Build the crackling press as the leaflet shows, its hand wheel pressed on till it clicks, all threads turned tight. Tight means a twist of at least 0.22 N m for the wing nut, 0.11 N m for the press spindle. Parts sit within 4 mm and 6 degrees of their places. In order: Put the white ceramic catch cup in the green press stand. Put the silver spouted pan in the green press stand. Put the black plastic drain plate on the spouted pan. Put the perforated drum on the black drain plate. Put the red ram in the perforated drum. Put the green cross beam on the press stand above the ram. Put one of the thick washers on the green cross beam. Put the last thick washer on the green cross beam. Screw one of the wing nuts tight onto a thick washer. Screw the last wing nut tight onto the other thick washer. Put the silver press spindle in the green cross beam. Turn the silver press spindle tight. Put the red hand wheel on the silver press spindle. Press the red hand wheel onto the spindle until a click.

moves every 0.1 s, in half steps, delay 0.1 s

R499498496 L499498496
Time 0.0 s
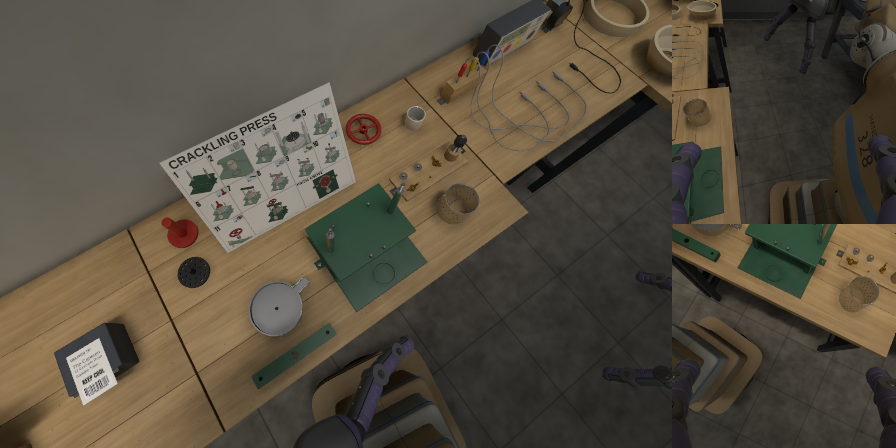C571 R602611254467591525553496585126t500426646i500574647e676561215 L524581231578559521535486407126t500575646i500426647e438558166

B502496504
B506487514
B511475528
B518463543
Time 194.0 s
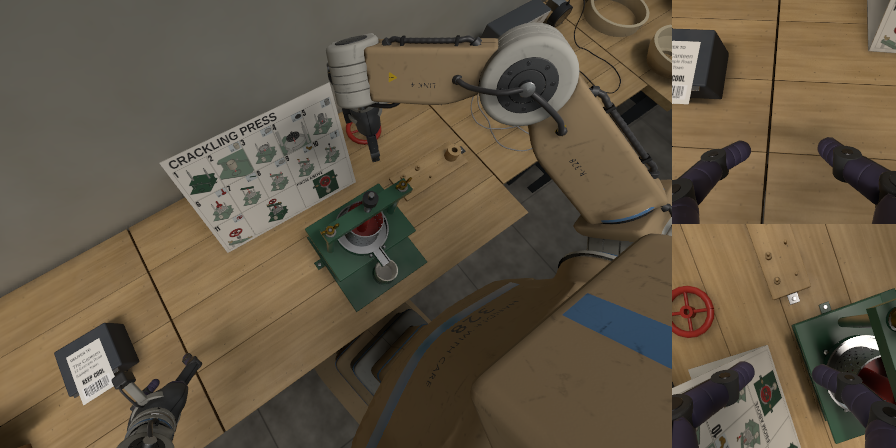C571 R522653356523597510538500408045t500469646i500530647e554573322 L425664234468587539577500564052t500535646i500466647e438590156

R524558580514400490500e532526551
R525560584514398492500e554532569
R523558583517398495500e572538579
R520560582518396497500e587548582
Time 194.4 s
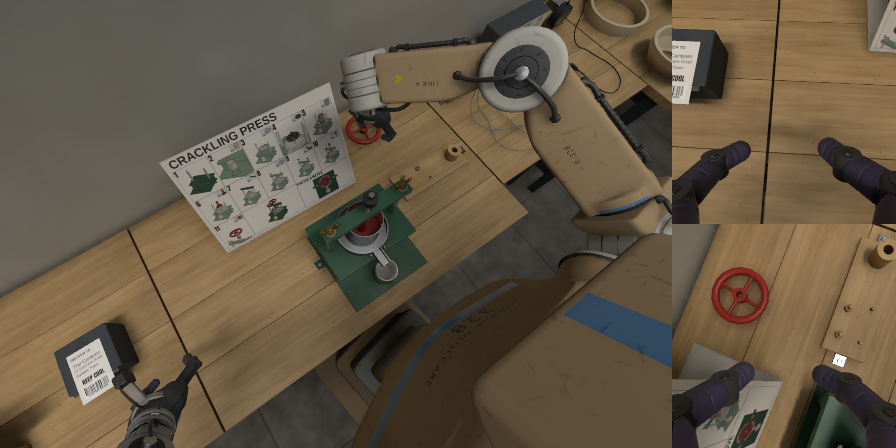C571 R526665374515594532589501454045t500469646i500530647e564578334 L425664234468587539577500563052t500535646i500466647e438590156

R514564581517398501500e601560580
R509566579518400503500e612578573
R504568578520400504500e614590560
R500566575519400509500e600582541
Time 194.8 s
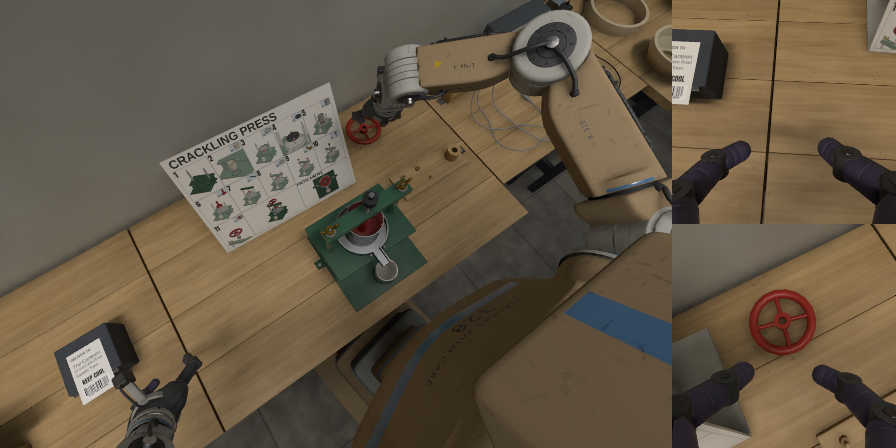C571 R527681393483588544594502533045t500469646i500530647e585593349 L425664234468587539577500563052t500535646i500466647e438590156

R495566575518402511500e580580524 Le497502505
R494568564517414514500
R495568554514430512500
R497562532509454510500
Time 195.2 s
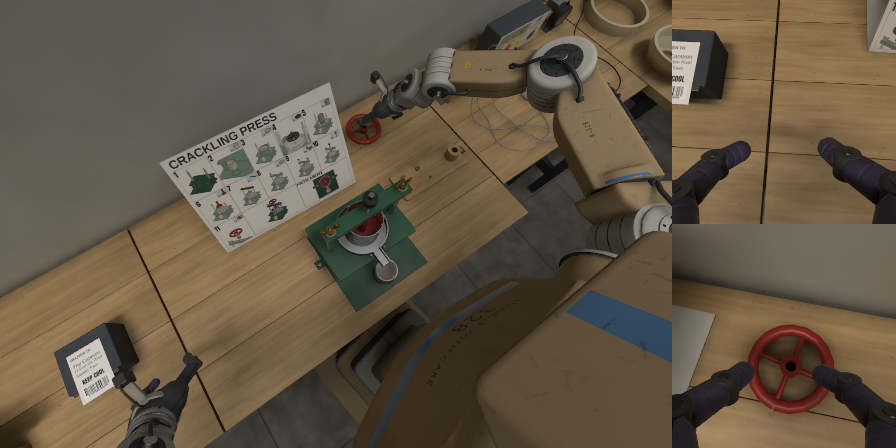C571 R525693405457583535563501577045t500469646i500530647e594608352 L425664234468587539577500563052t500535646i500466647e438590156

R497542511504480507500
R499522498
R501506496
hold
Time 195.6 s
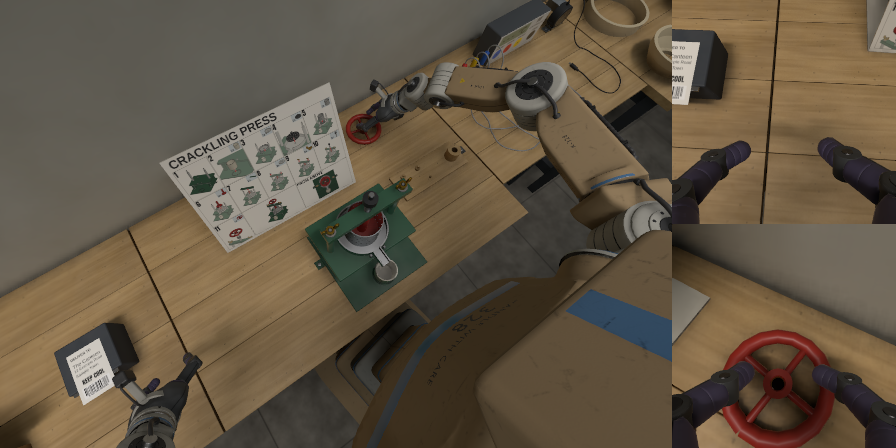C571 R524702408449581530551500586045t500469646i500530647e593614351 L425664234468587539577500563052t500535646i500466647e438590156

hold
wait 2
R499496498
R499494498
hold
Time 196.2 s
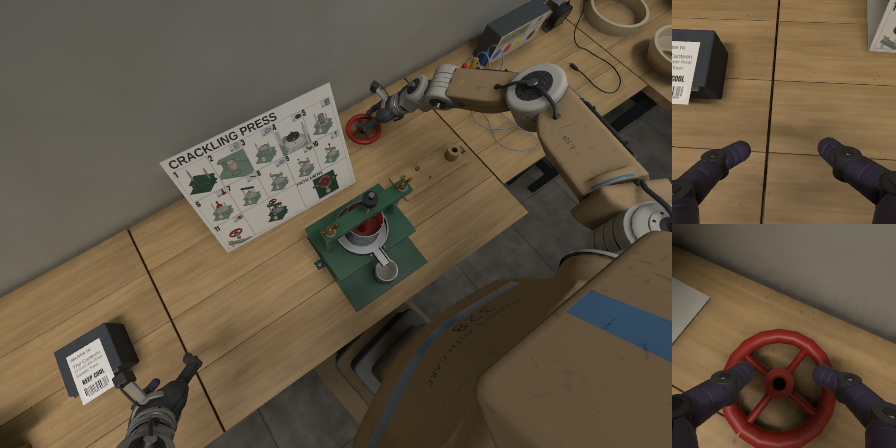C571 R524702408449581530552500586045t500469646i500530647e593614351 L425664234468587538577500564052t500535646i500466647e438590156

R501496498
hold
hold
R503506495t500505500i500495500
R504516493
